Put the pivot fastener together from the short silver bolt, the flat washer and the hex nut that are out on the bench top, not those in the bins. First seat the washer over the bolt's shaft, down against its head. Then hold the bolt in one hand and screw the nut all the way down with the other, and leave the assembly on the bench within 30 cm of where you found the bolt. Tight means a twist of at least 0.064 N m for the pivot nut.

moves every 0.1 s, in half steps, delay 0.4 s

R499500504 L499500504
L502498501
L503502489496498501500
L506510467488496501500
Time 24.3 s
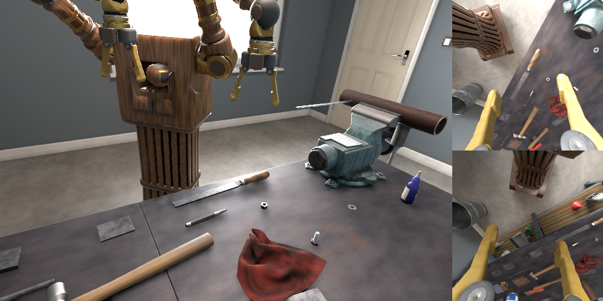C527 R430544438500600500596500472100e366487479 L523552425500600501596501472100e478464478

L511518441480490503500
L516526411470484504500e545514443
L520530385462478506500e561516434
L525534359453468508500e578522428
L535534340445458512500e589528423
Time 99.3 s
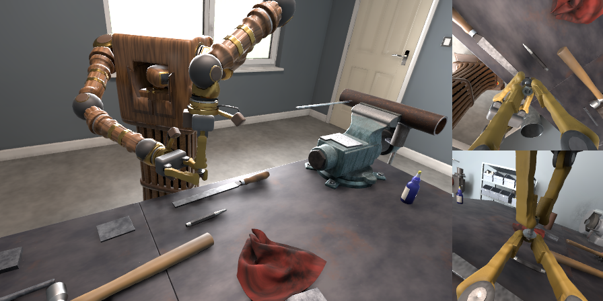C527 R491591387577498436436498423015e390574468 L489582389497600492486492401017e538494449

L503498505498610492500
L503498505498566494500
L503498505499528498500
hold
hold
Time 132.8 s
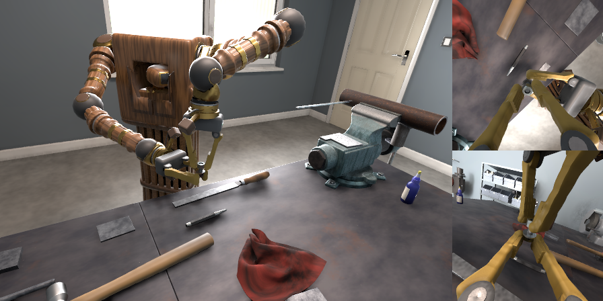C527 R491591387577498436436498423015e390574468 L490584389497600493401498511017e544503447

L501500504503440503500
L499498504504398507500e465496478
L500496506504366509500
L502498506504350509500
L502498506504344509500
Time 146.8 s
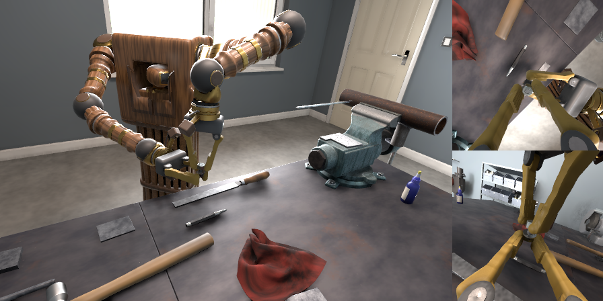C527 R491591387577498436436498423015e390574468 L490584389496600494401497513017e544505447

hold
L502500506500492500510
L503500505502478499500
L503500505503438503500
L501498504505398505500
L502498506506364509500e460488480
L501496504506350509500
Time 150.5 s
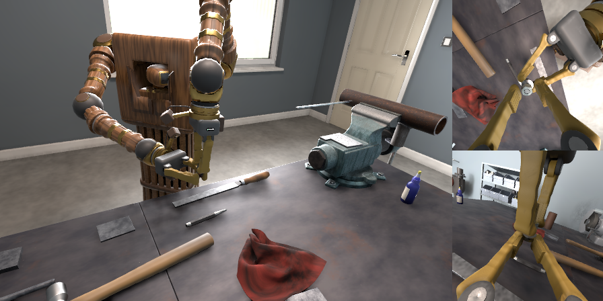C527 R491591387577498436436498423015e390574468 L490584389496600495461503592027e496477452

L503498503494634493497
L503498503494650491500
L501498504494656493496e567540470
L501498504494652493508
L503498503495626495500
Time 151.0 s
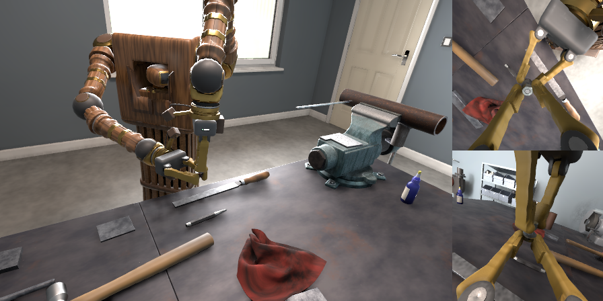C527 R491591387577498436436498423015e390574468 L490584389496600495494504600017e500477452

L503498503495596495500
L501498504497572497500
L501498504497560497500
L501498504497554497500
L503498505497558497500
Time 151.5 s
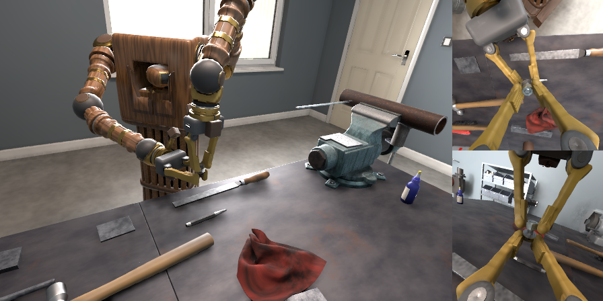C527 R491591387577498436436498423015e390574468 L490584389496600495579506561016e513480451

L502498506497584495500e527542470
L503498505495610495500
L503498503495608495500
L503498503497588495500
L503498503497568497500
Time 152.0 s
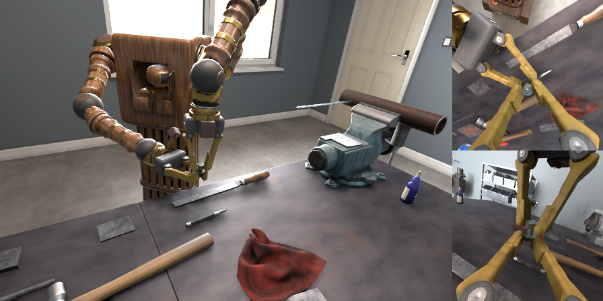C527 R491591387577498436436498423015e390574468 L490584389496600495598505517016e520483450

L501498504497558497500
L503498505497554497500
L503498505497558497500
L503498505497584495500
L503498505494616493500
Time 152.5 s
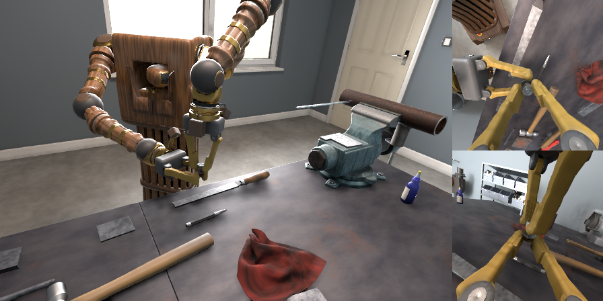C527 R491591387577498436436498423015e390574468 L490584389495600495591502458016e528487449

L503498505494640493500e525556471
L503498505494652491500
L503500505494656491500
L505498505494658491500e518556473
L505498505494658491500
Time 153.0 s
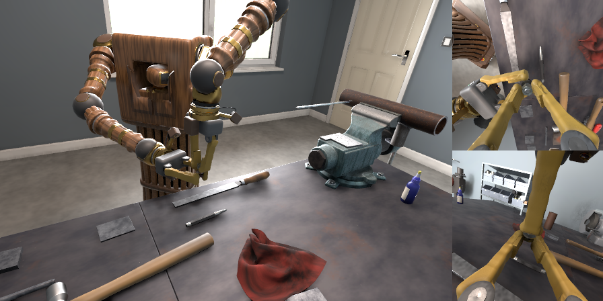C527 R491591387577498436436498423015e390574468 L490584389496600495558499418016e531489449

L505498505494658491500
L505500503494658491500
L503498503494660491500e502546475
L503498503494660491500
L505498503494652491500
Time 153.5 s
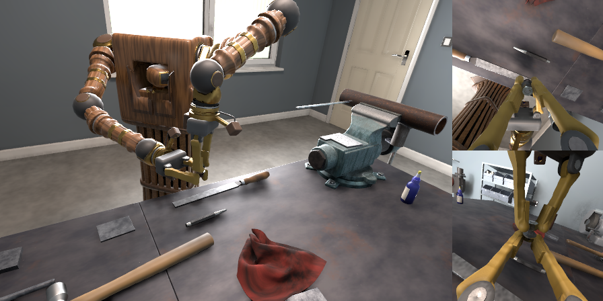C527 R491591387577498436436498423015e390574468 L490585389496600495457494410017e539497447

L505498505495612495500
L503498505
hold
hold
L503498503
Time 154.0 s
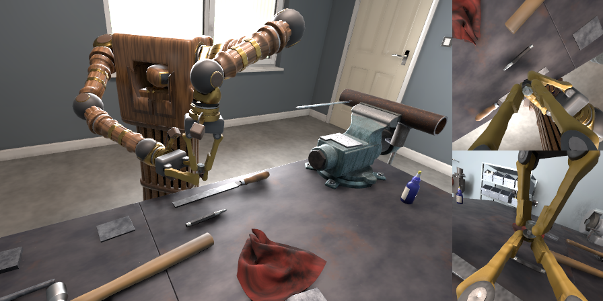C527 R491591387577498436436498423015e390574468 L490585389496600495400496501017e544504447

hold
hold
L499498504500500500500
hold
hold
L502498506
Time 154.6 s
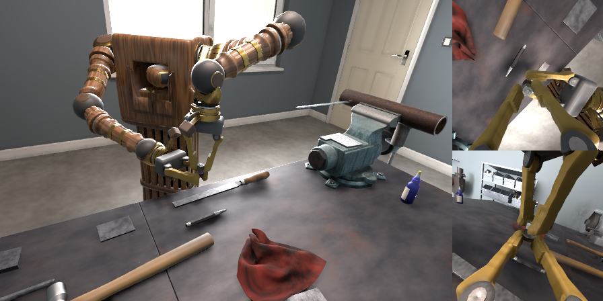C527 R491591387577498436436498423015e390574468 L490585389495600495401496513016e545505447

hold
L503498505500500500510
L503498503500496500500
L503498503500490500500
L503498503502458501500
L503498503505414503500
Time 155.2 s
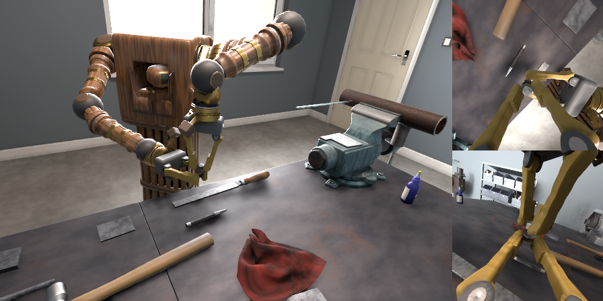C527 R491591387577498436436498423015e390574468 L490585389495600495401496513016e544505447

L503498503505376505500
L503498503506354507500e458486480
L503496503506344507500
L502498506506342509500
L501496504506340509500
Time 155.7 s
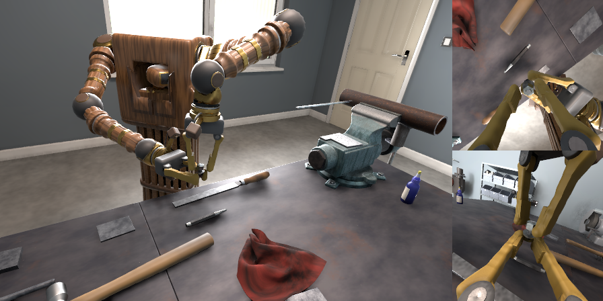C527 R491591387577498436436498423015e390574468 L490585389496600496401495487027e544504447

L501498504506340509500e452482482
L503496503508340508500
L503498503508340506500
L503496503508342506500
L501498504508342506500
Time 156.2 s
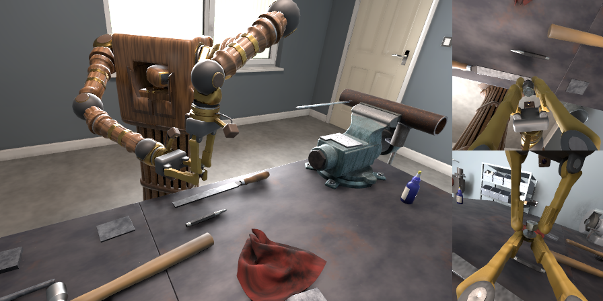C527 R491591387577498436436498423015e390574468 L490585389495600495462494408027e539498447

L501496504506342507500e435482482
L501498504506340507500
L501498504506340507500
L501498504506340507500
L501498504508342508500
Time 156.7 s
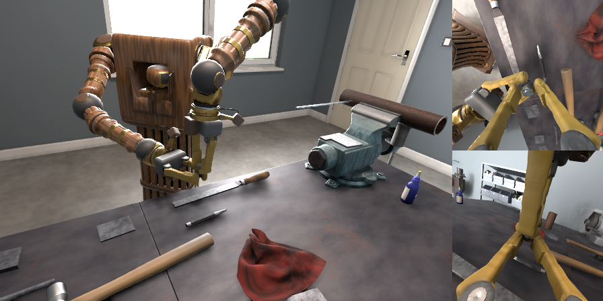C527 R491591387577498436436498423015e390574468 L490585389495600496564500423027e532490448

L501496504508342508500e427496480
L501496504506342509500
L501496504506340507500
L501498504508340506500
L501498504508342506500e420512480
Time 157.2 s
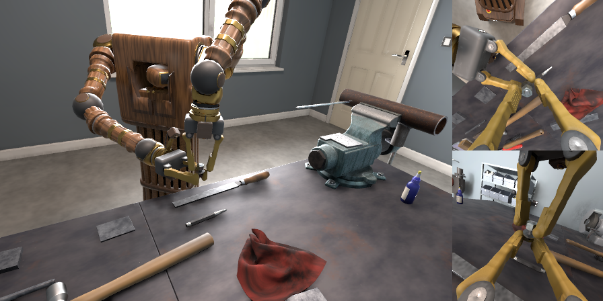C527 R491591387577498436436498423015e390574468 L490585389495600496598505520027e520483450

L501498502508342506500
L501498502506342507500
L501496502505372505500
L501498504503418503500
L501498504
